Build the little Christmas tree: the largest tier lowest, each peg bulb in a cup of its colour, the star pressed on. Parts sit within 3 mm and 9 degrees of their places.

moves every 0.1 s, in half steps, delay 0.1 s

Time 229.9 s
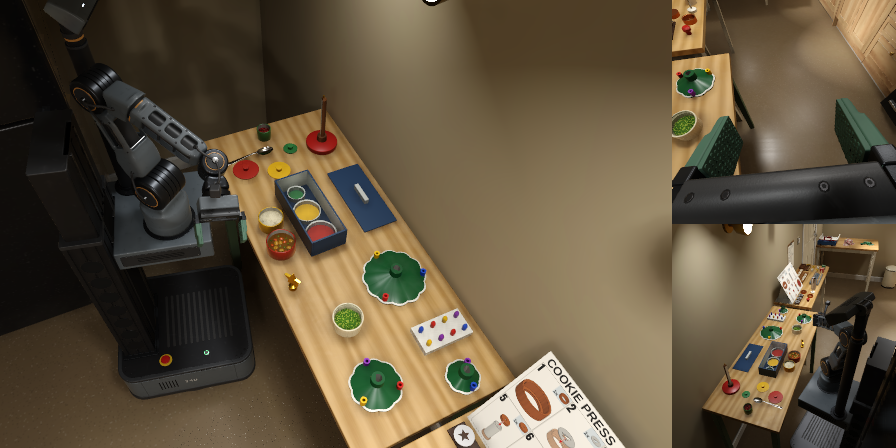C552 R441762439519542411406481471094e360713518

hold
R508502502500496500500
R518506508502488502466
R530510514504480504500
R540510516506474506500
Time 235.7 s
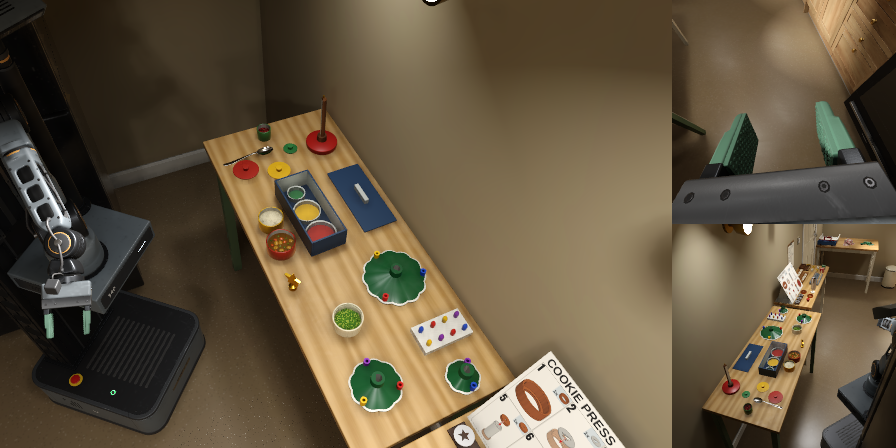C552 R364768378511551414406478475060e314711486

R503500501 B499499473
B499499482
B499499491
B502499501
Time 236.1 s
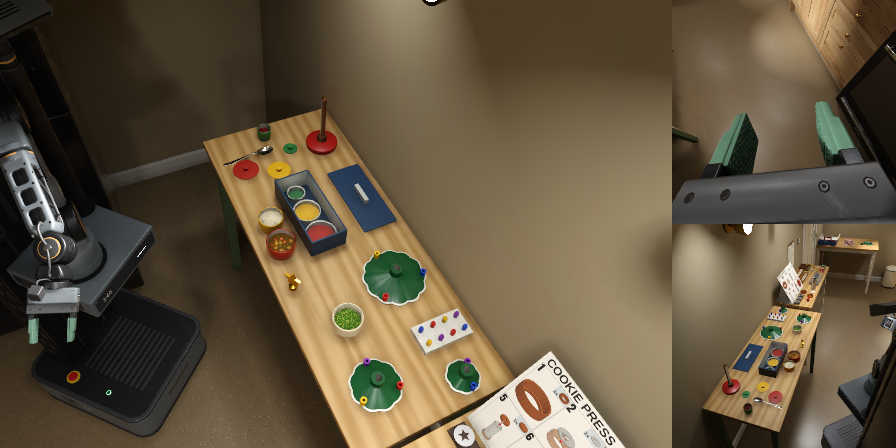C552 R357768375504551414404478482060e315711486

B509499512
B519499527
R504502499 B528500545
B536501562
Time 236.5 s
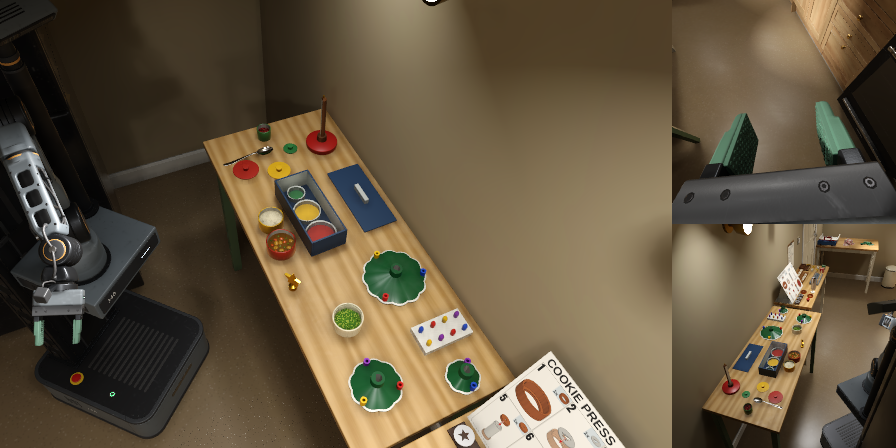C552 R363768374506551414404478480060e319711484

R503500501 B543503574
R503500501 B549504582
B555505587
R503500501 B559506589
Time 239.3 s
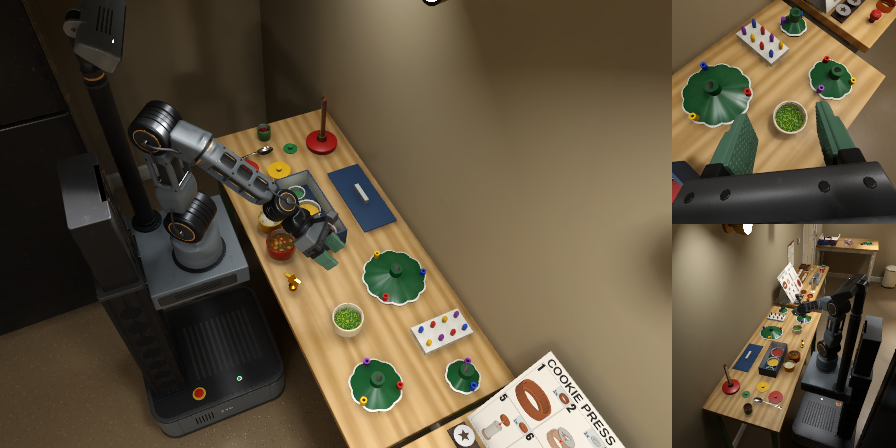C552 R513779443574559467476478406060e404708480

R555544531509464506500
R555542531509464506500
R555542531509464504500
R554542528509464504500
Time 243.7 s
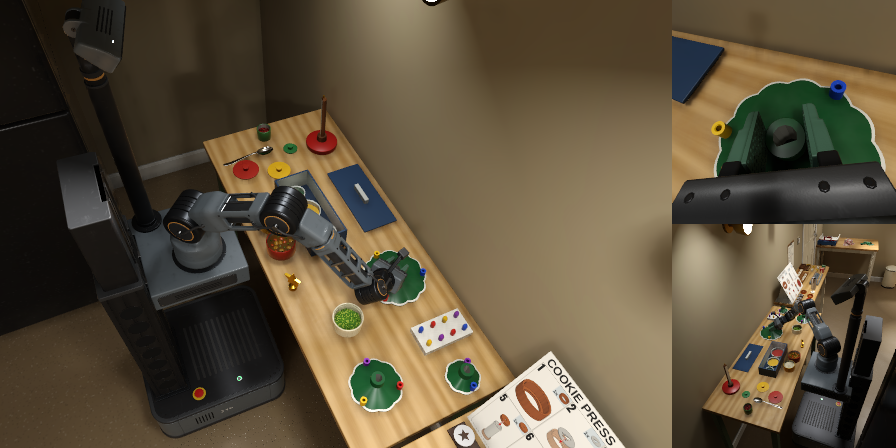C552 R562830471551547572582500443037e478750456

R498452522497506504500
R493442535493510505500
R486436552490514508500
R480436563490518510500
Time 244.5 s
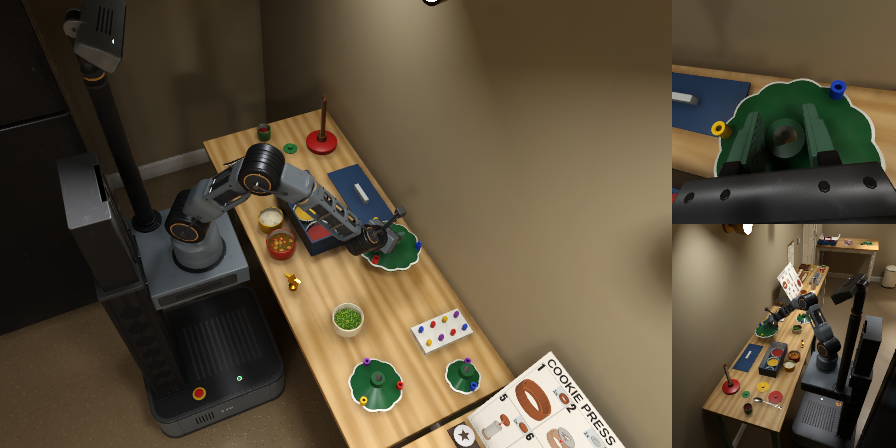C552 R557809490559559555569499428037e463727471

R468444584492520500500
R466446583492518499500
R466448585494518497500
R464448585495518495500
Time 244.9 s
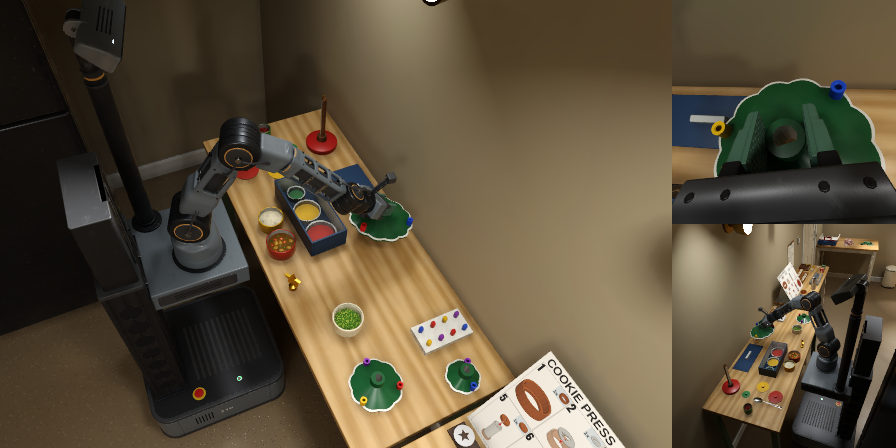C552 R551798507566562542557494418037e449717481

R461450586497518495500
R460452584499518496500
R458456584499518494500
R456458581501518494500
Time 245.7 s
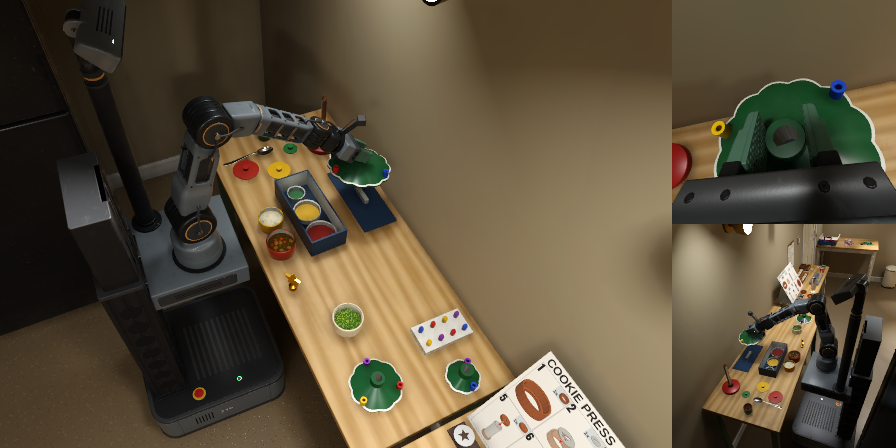C552 R534779542580556521532490406037e431711491

R444466583507520493500
R444468583507522493500
R443470577509522494500
R444474573510522492500
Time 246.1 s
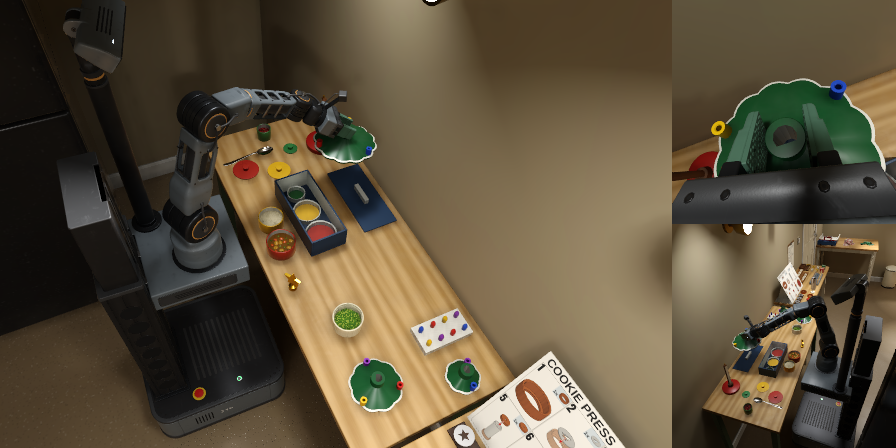C552 R522772560585552511517493402037e428712496

R448478561509520494500
R458486549507516495500
R474490528505510497500
R490496510
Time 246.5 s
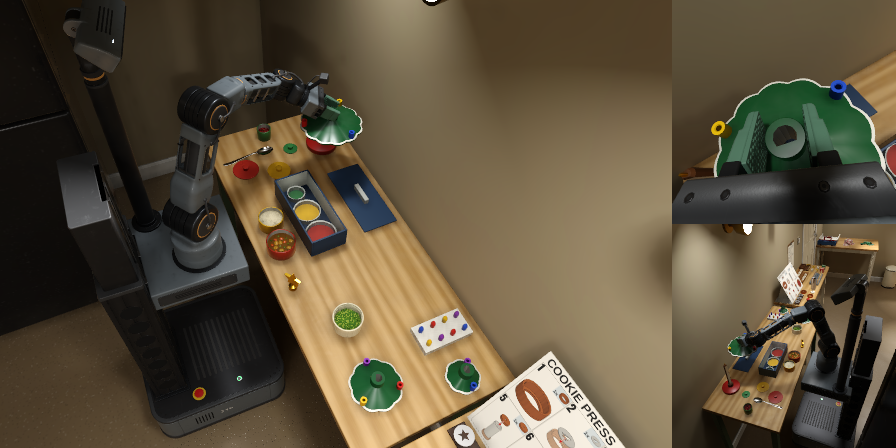C552 R511768573588548502502499400037e427714504

hold
hold
hold
hold
R498498524
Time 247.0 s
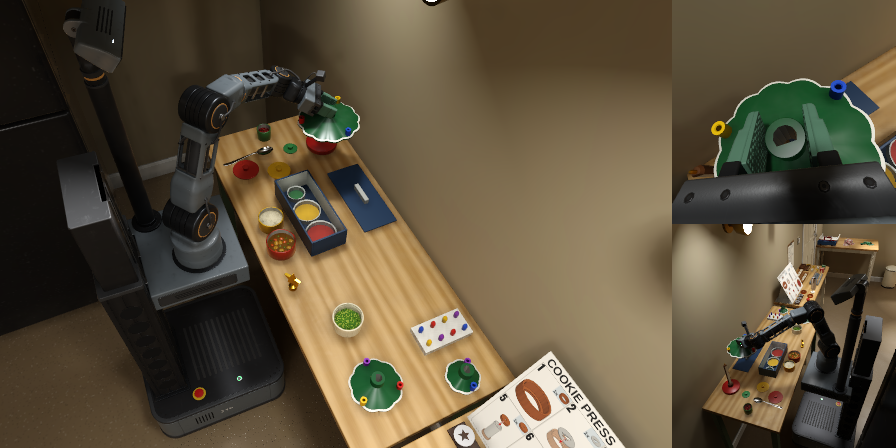C552 R510768574588547500501500400037e427714505

R497496550500502500500
R494498576498504498500
R492498588500504498500
R490498596500504498500
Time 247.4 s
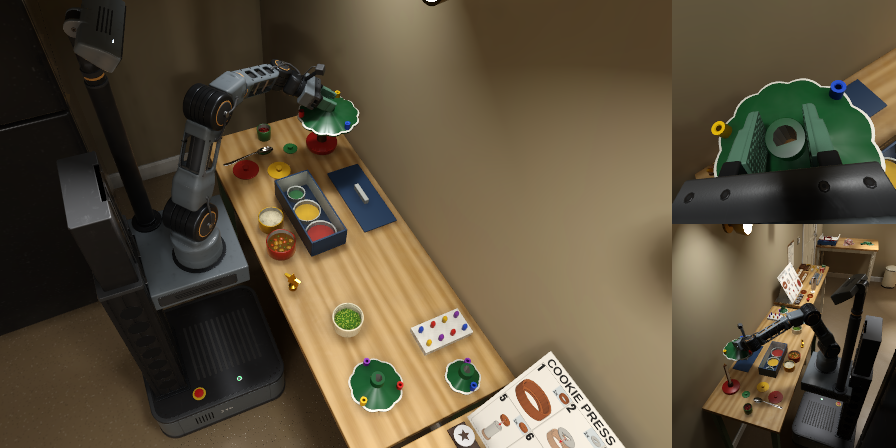C552 R509767583588547499499499400037e429718512

R489500600502504500500
R489504590
R488506577500502500500
R492512555
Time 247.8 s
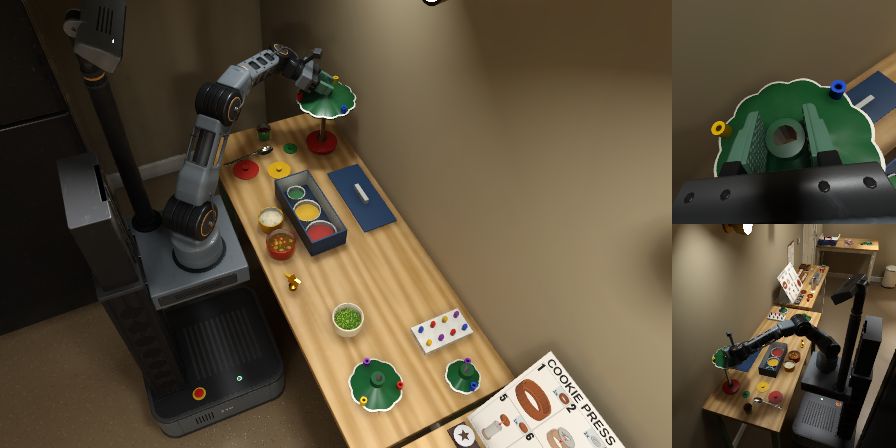C552 R507768603588547496496500400037e432729527

R495522540
R498526520
R499528508
R500526502
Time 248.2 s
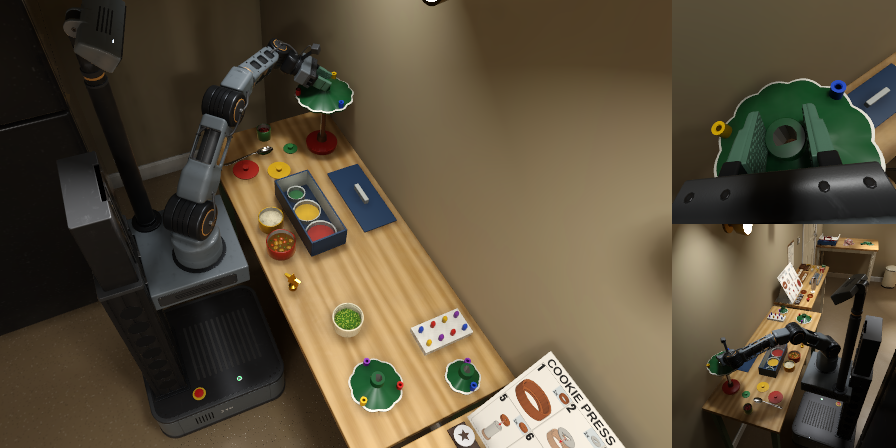C552 R506772612588547496495500400037e433737535

R500522500
hold
hold
R500500500
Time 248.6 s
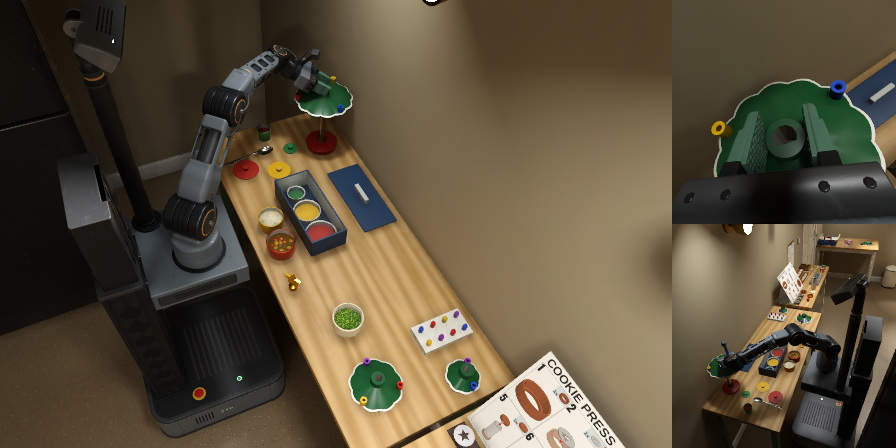C552 R506777612588547496495499400037e433738536

hold
R500502500
R500512500
R500528500
R500544500
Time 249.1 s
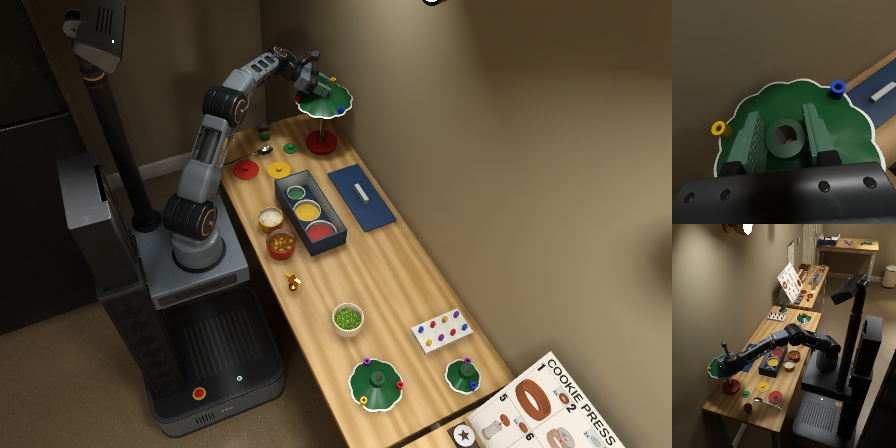C552 R506779612588547496495500400037e433738536

R500554500
R500554500
R500544500
R500528500
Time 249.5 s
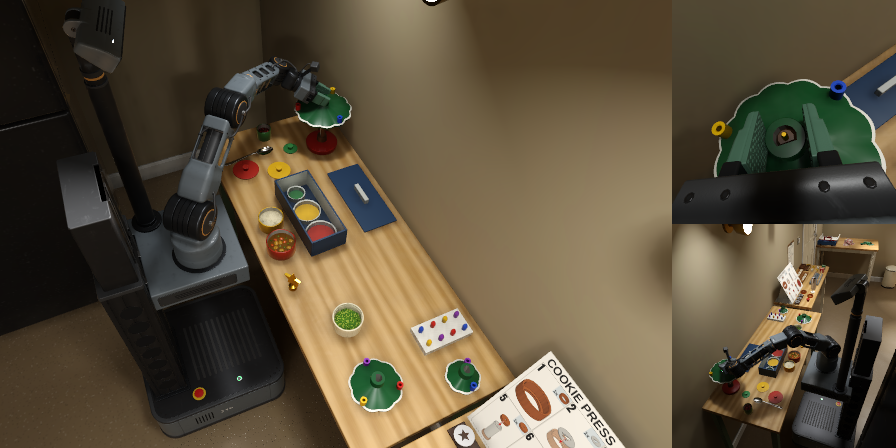C552 R506789612588547496495500400037e434741538

hold
hold
hold
R500512500500498498500
R500530500
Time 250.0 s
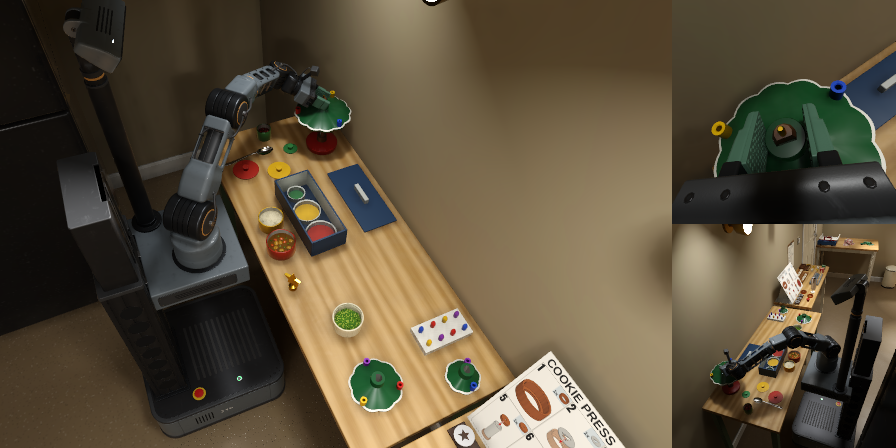C552 R506792612588547496495500400037e434742539

R500548500500496498500
R500558500
R500566500500498500500
R500570500500498500500
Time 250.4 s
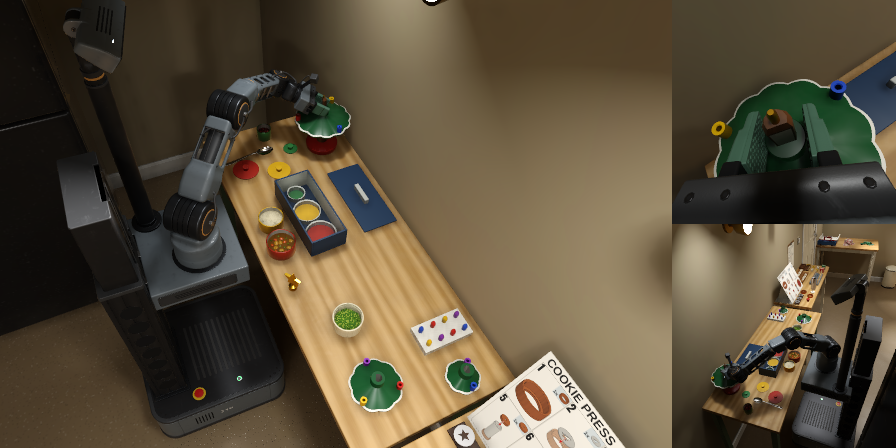C552 R506801612589546498498500400037e435744540

R500564500
R498554498
R498536498
R500524500
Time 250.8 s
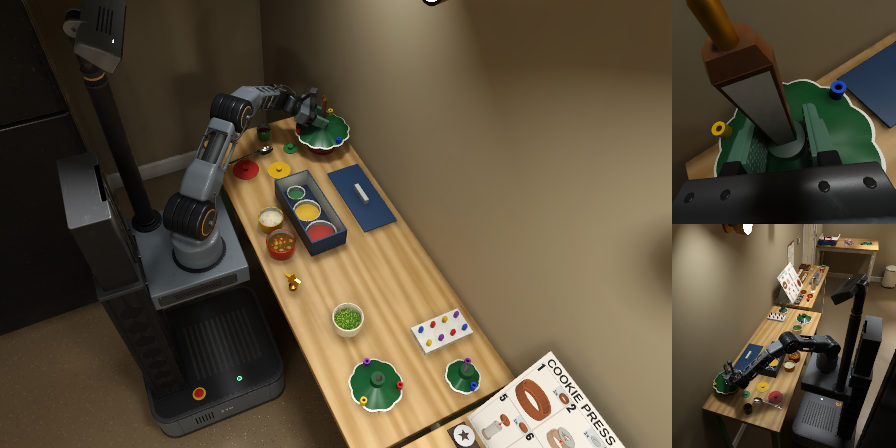C552 R506814612589546499498500400037e436750543

R500512500
hold
hold
R500502498500500502523
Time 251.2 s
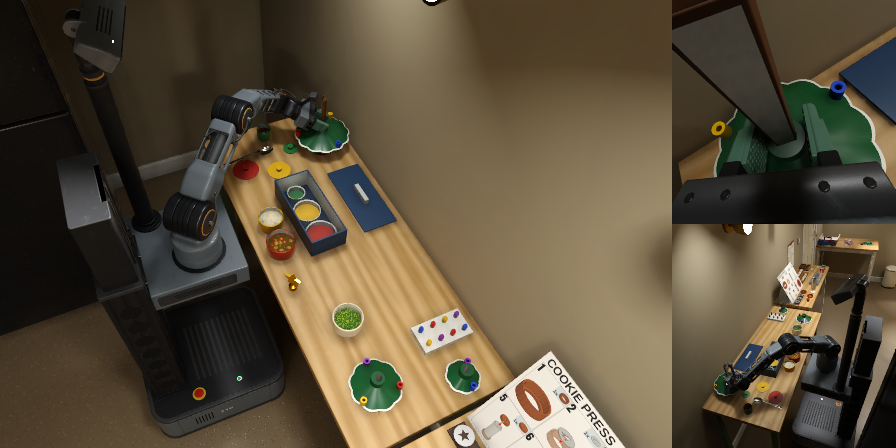C552 R506817612589546499498501400037e436752544

hold
hold
R500500500
hold
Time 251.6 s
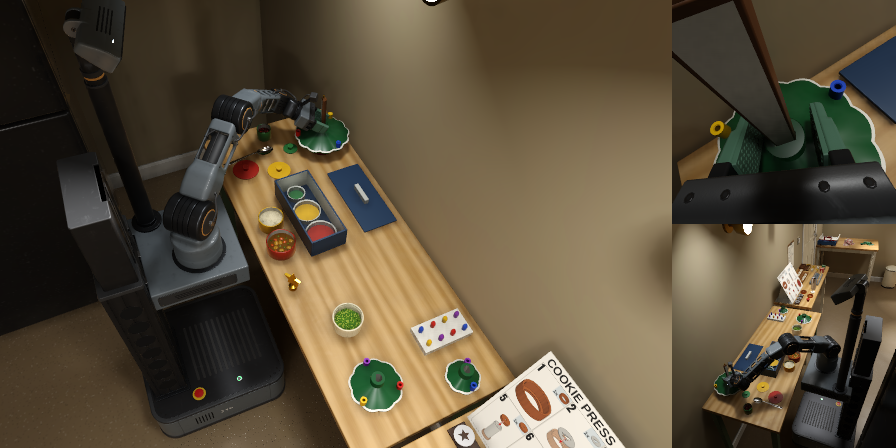C552 R506818612589547499498500400054e436752544

hold
hold
hold
R484490499
R466480498
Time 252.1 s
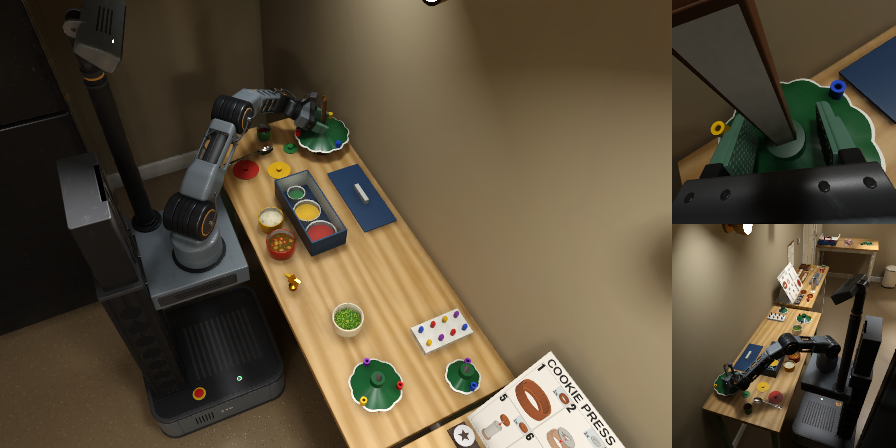C552 R506817612588547499498500400060e436752544

R453466491
R449458480
R450446462
R455440449
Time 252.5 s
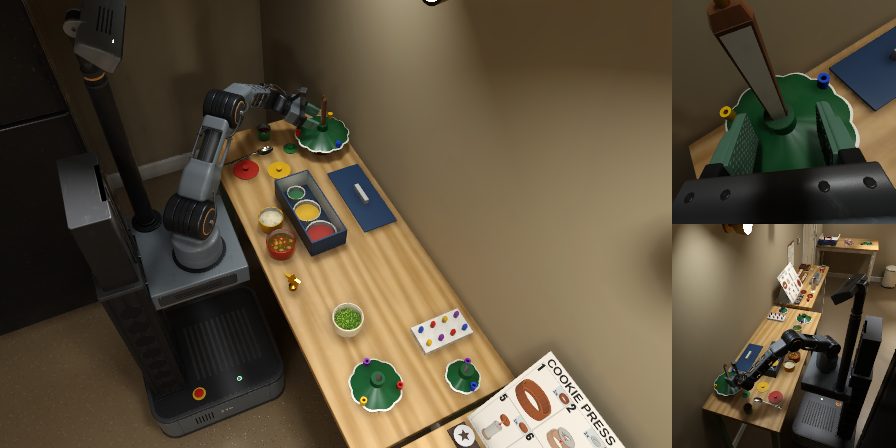C552 R496810609589546499499500400060e432745541

R473444436498500502500
R495458428495498503468
R524476425495496505500
R547490423494496509500
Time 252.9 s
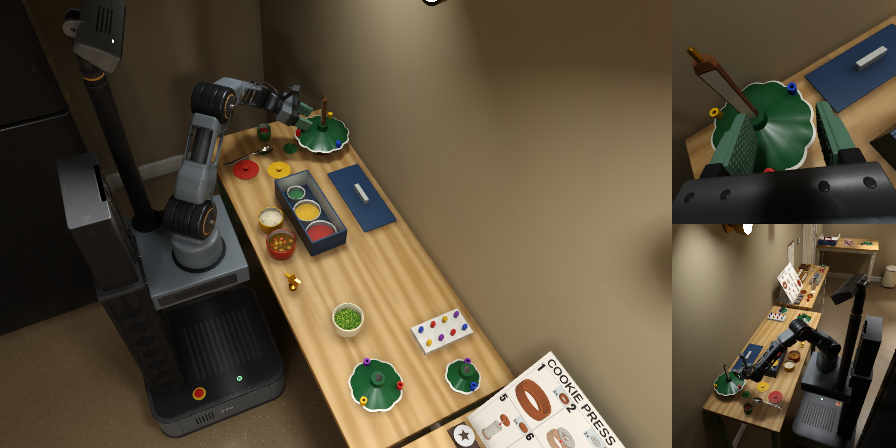C552 R492800596588548499500499400060e428730531

R565504423492498511500
R574512420492498511500
R576516421494498511500
R574516420496498511500
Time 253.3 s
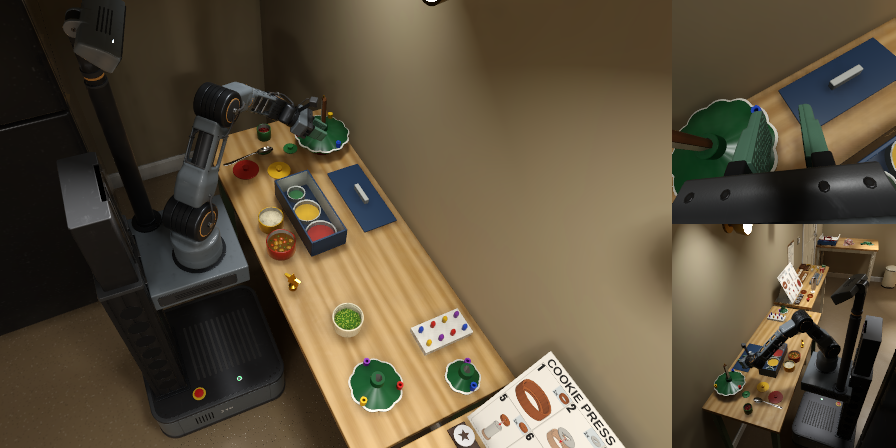C552 R505801580584554499503494400028e432724521

R572514418498500510500
R569514415498500510500
R567514413498502510500
R567514413500502508500
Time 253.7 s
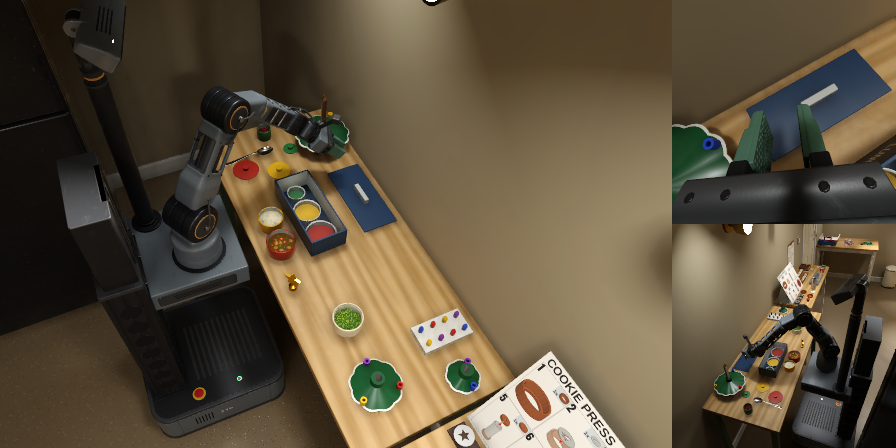C552 R520804563580560499504492400028e439721513

R566514411500504508500
R562512410500504508500
R560512408501504506500
R558512407503504507500
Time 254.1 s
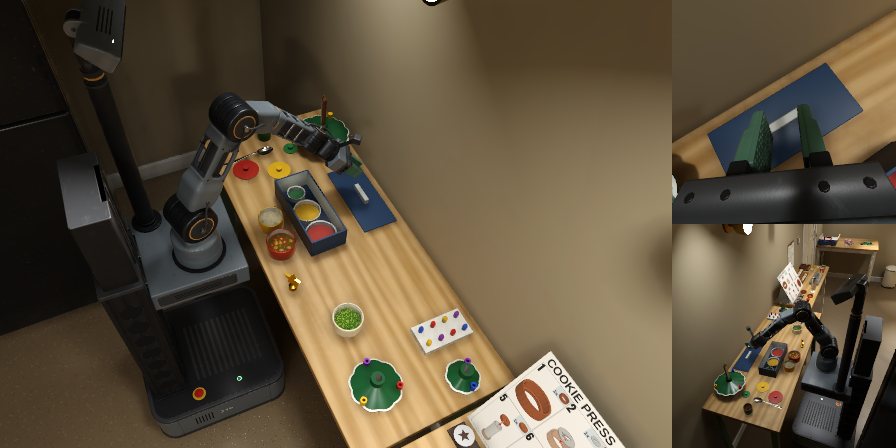C552 R534807544576565497502493400028e444721506

R557514405503504507500
R555512404503502505500
R551512404503502505500
R549512401503504505500
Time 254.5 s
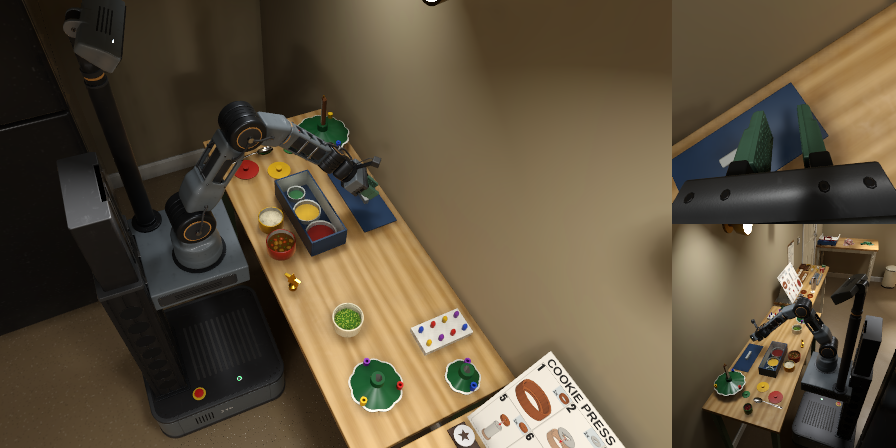C552 R545810525574568497500495400028e450721498

R547512401503504505500
R545512401506502503500
R543512400506502503500
R541512400
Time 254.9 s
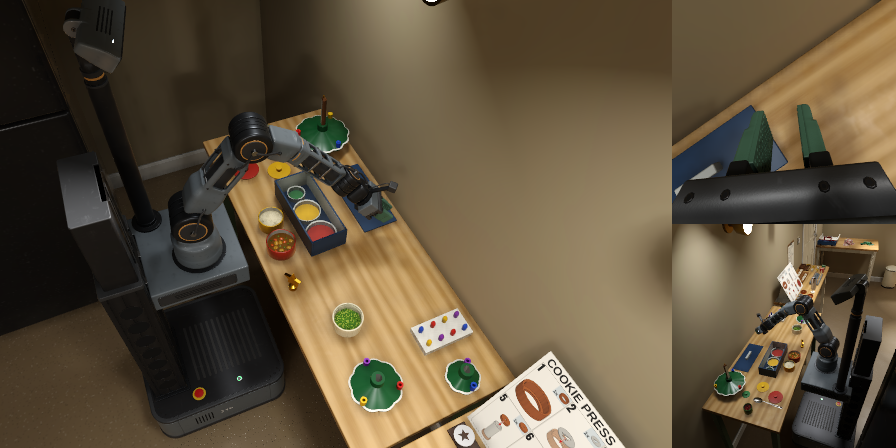C552 R555812504571570498499499400028e456723490

R539512400504502501500
R538512397506500501500
R538512397506498499500
R538510397504498499500
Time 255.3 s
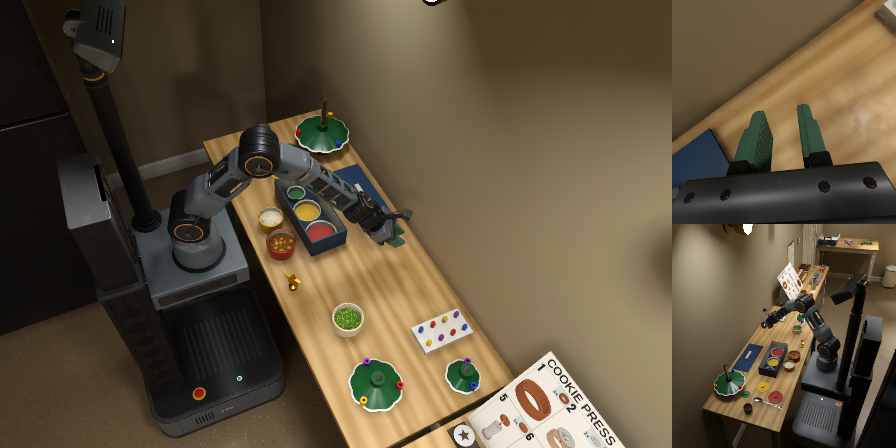C552 R563815482571571500498502400028e462726481

R533512398505496497500
R532512396503496496500
R534510394503494494500
R532512396503494494500
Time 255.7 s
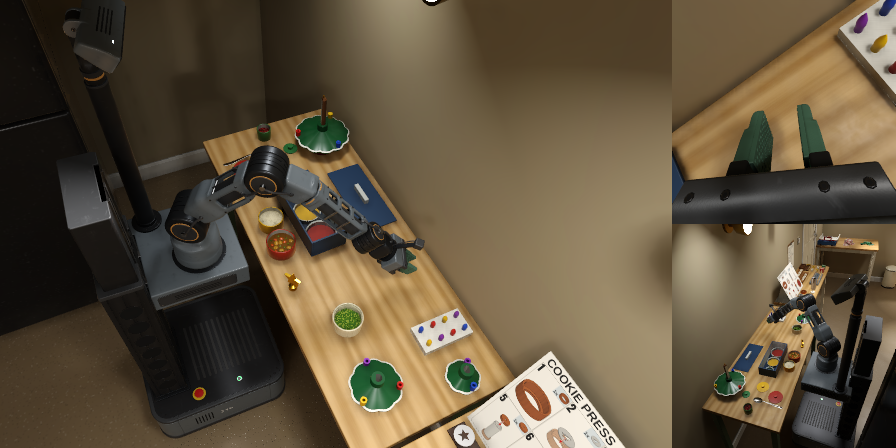C552 R570818461572569504501505400028e467731471

R530512396503492494500
R530512396501490492500
R532512394500488490500
R530514396498488489500
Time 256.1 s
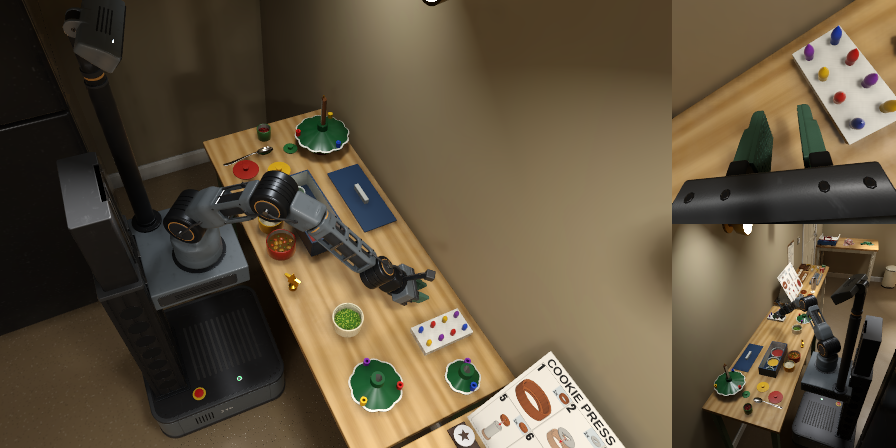C552 R577820439574566510508506401028e472740459

R527514399496486487500
R524512405496486487500
R521510419494488487500
R514508436494490489500
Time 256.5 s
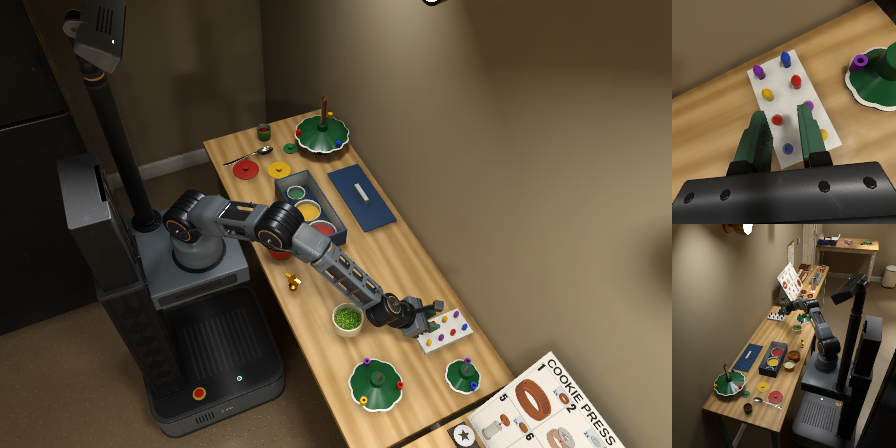C552 R582823419578560517518503402028e476753446

R507506463
hold
R502500500500500500500
hold
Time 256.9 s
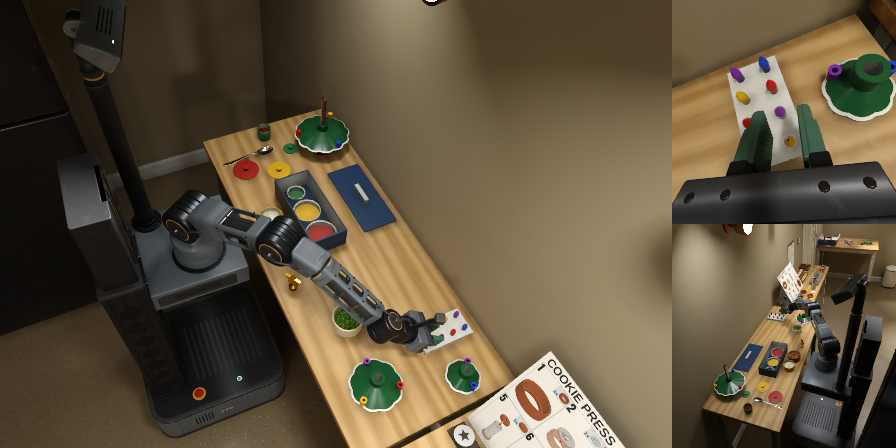C552 R583824412580557518522500402028e477761441

R500500500
R500500502
R498510500
R498522500
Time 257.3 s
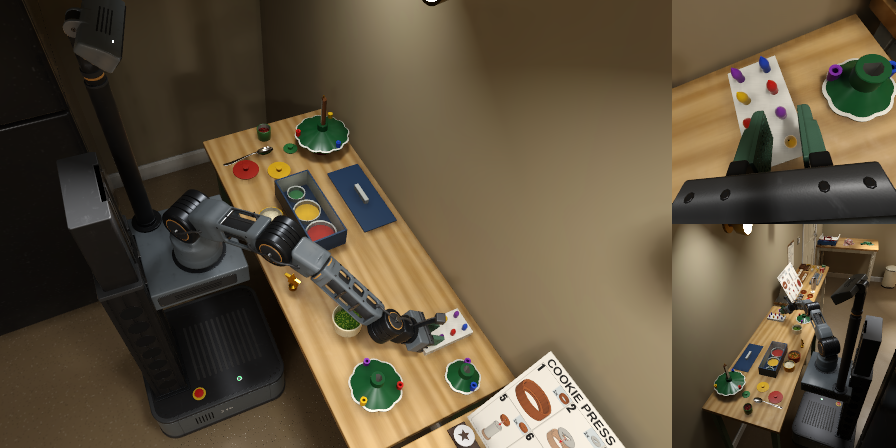C552 R583824412580557518522500402028e477761441

R498530498
R500532498
R500532500
R500524500
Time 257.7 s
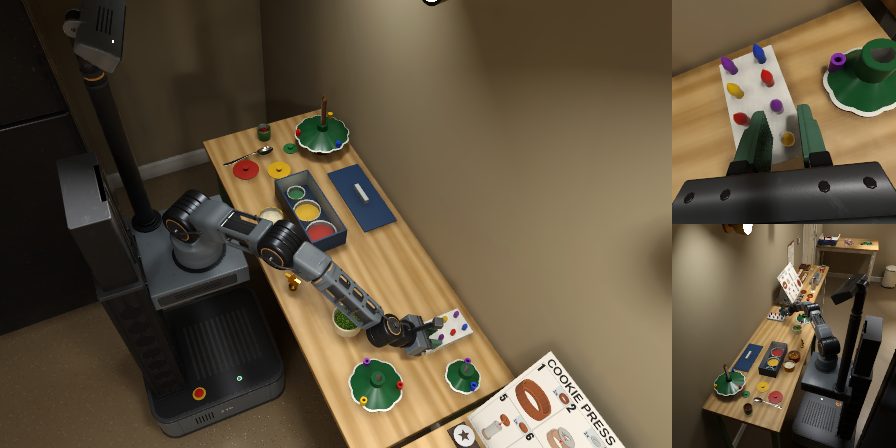C552 R583831412580557518522500402028e477764441

R500512500
hold
hold
R500498500500500500481
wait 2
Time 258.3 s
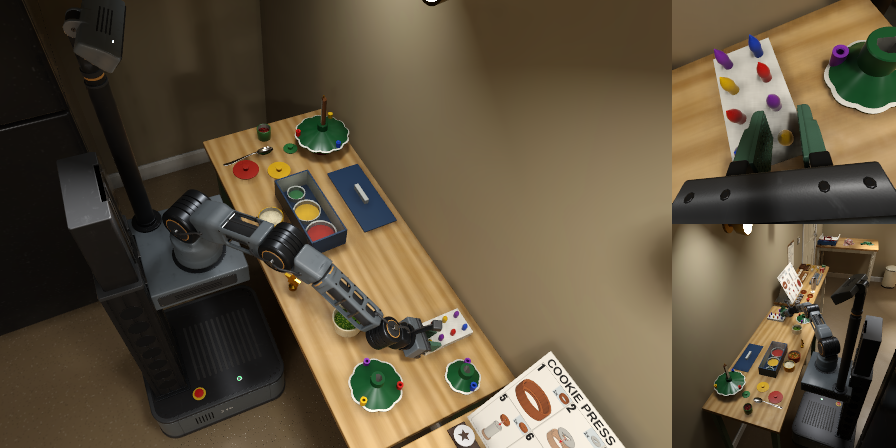C552 R583833412580557518522500402028e478766440

hold
hold
hold
hold
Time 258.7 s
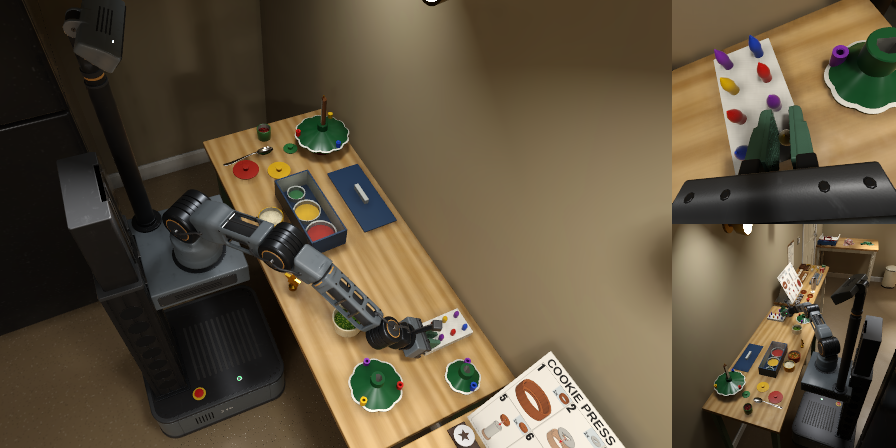C552 R583833412580557518522500402013e478766440

hold
R500500500500500500495
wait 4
R500486500
R500468502
R496448509
R490440521502500502500
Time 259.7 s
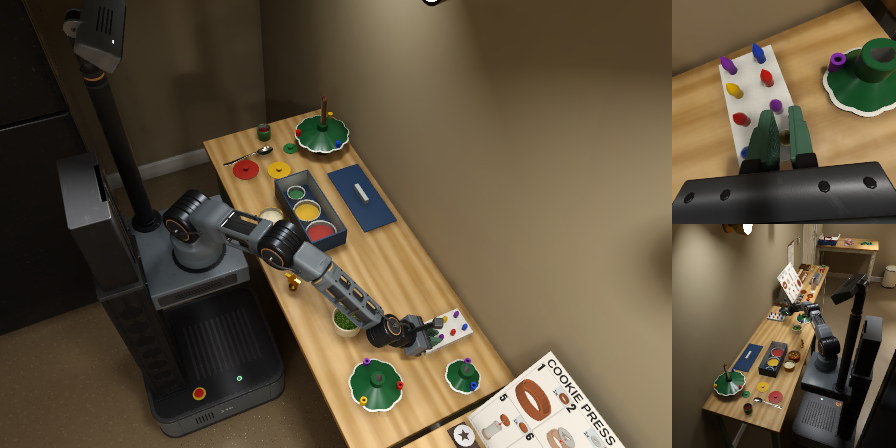C552 R583829412580557518522500402013e477764441

R481434535501502504500
R472432552503502505500
R463434566503504507500
R455438575501504506500
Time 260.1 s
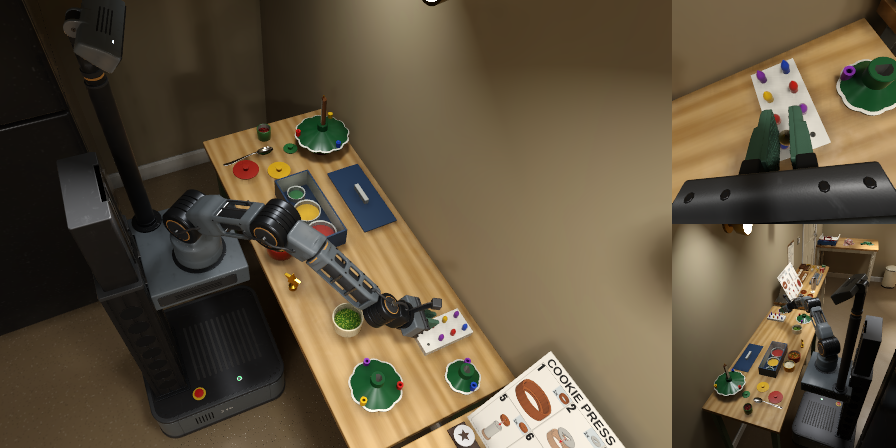C552 R579815420579559518521502402013e473750445

R450440580499504504500
R450442582
R450444582500502502500
R452444583498502502500
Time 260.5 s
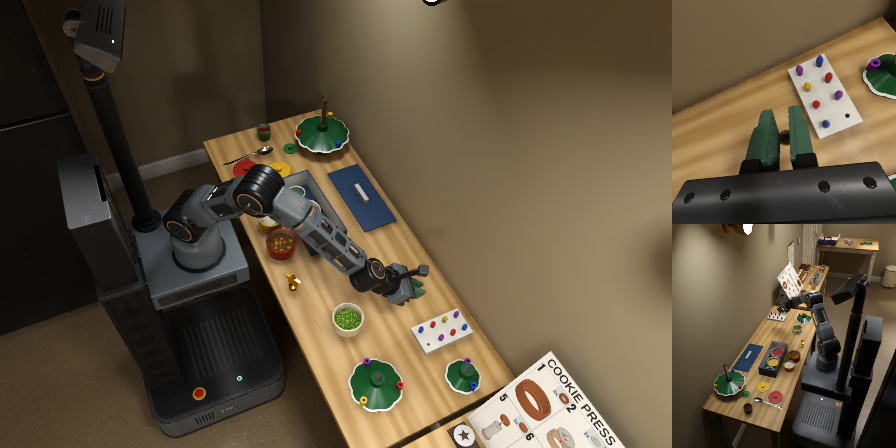C552 R569803437578561516518502402013e464732456

R452444583
R452446583496500497500
R450446582497500495500
R450448584497500495500
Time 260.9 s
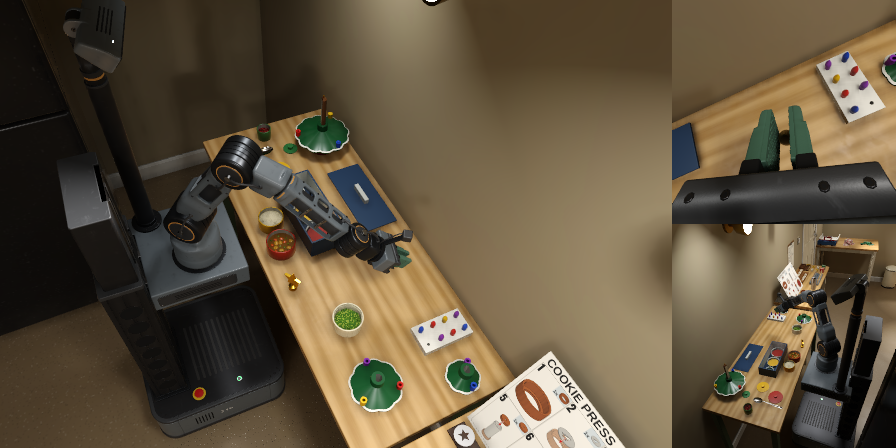C552 R558791453579560513517500401013e451719466

R449448586497500495500
R451450586495498495500
R452452584495496493500
R451454586498496491500
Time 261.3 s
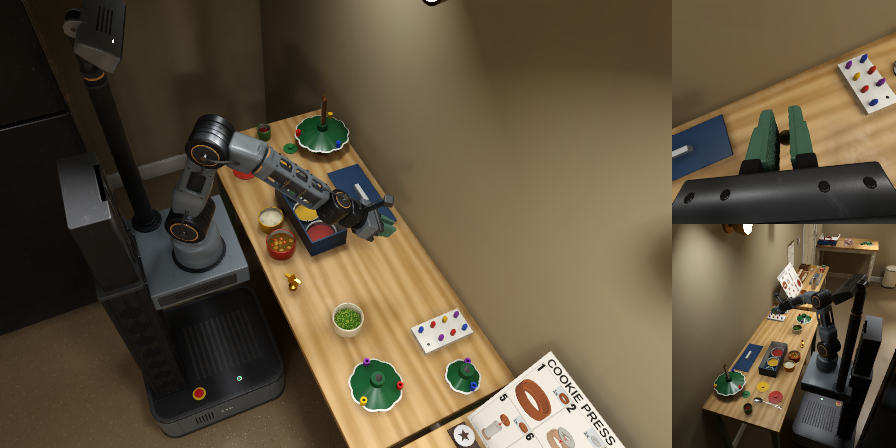C552 R548780471581557512517496402013e436712474

R453456589498496491500
R454458591498494491500
R454460593500492492500
R456462593500492492500
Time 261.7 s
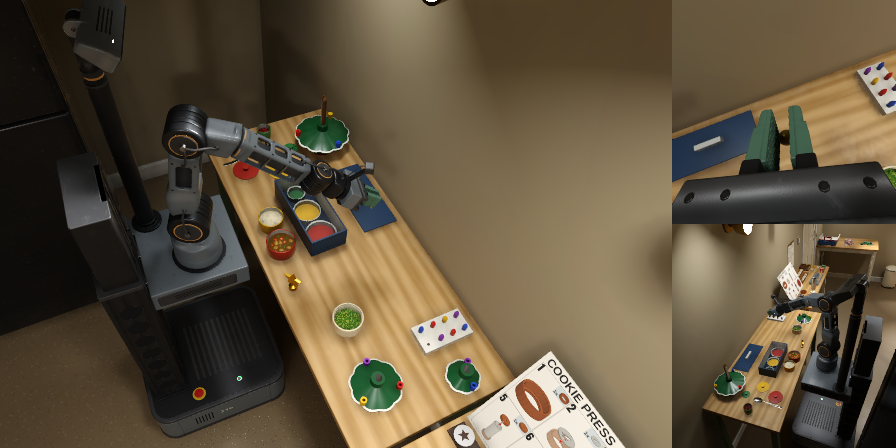C552 R538771490584552514520493402013e422708478

R458466596501492494500
R459472598501492494500
R463476601501490496500
R466478604500490498500
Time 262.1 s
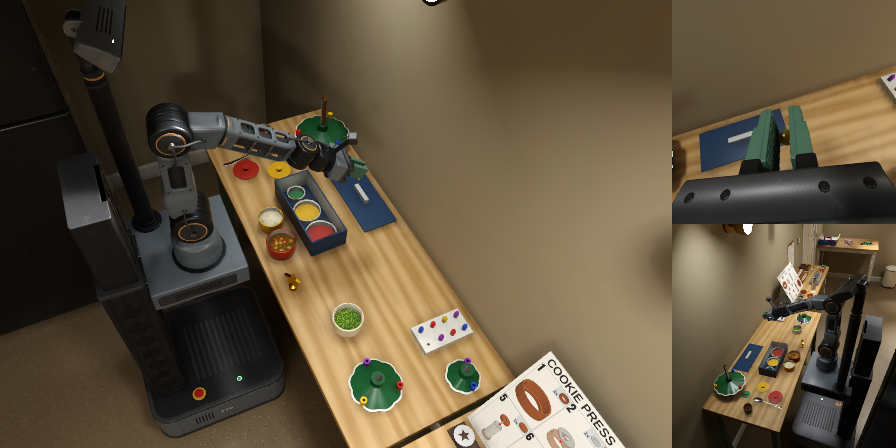C552 R529764510586548518525492403013e412708478

R470484606500490500500
R472488607500492500500
R476494607500492502500
R478498608501492504500
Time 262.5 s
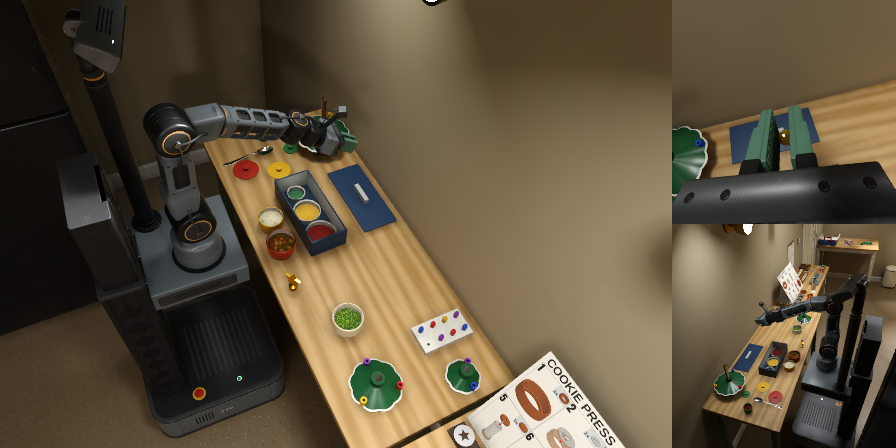C552 R523761532585548523530492405013e412708478

R482504608499492504500
R484508609497494504500
R486514609497496506500
R486516609499496506500
